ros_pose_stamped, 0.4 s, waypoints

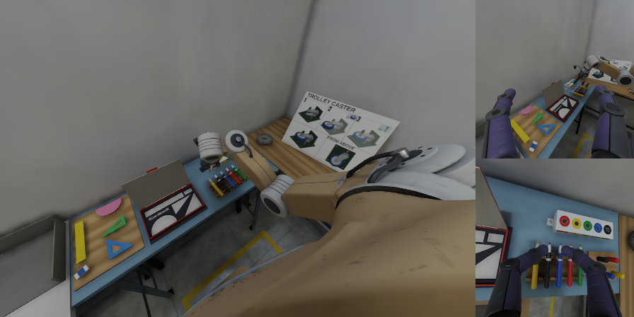R 510 -231 993, 48 -19 -86, 7 -97 25, 20, tips 0 -19 146, 0 18 147. L 328 311 1227, 62 -78 -7, -78 -62 8, 126, tips 0 75 146, 0 -74 147. Base. Head -37 46. Camera 79 -46 1499, 56 -42 -72, -60 -80 0
right_pose: {position: {x: 0.5097, y: -0.2311, z: 0.9930}, orientation: {x: 0.962, y: 0.063, z: 0.242, w: 0.113}}
right_gripper: {position: 0.0203}
right_thumb: {thumb_x: 0.0000, thumb_y: -0.0186, thumb_z: 0.1459}
right_index: {index_x: 0.0000, index_y: 0.0183, index_z: 0.1467}
left_pose: {position: {x: 0.3282, y: 0.3109, z: 1.2267}, orientation: {x: 0.671, y: -0.292, z: 0.601, w: 0.322}}
left_gripper: {position: 0.1261}
left_thumb: {thumb_x: 0.0000, thumb_y: 0.0746, thumb_z: 0.1460}
left_index: {index_x: 0.0000, index_y: -0.0741, index_z: 0.1465}
base: {forward: 0.0000, left: 0.0000, turn_left: 0.000}
head: {pan: -0.641, tilt: 0.802}

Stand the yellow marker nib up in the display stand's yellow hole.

right_pose: {position: {x: 0.4663, y: -0.2098, z: 0.9297}, orientation: {x: 0.997, y: 0.022, z: 0.004, w: 0.078}}
right_gripper: {position: 0.0197}
right_thumb: {thumb_x: 0.0000, thumb_y: -0.0183, thumb_z: 0.1461}
right_index: {index_x: 0.0000, index_y: 0.0182, index_z: 0.1462}
left_pose: {position: {x: 0.3287, y: 0.3109, z: 1.2266}, orientation: {x: 0.671, y: -0.292, z: 0.601, w: 0.321}}
base: {forward: 0.0002, left: 0.0000, turn_left: 0.000}
head: {pan: -0.640, tilt: 0.799}
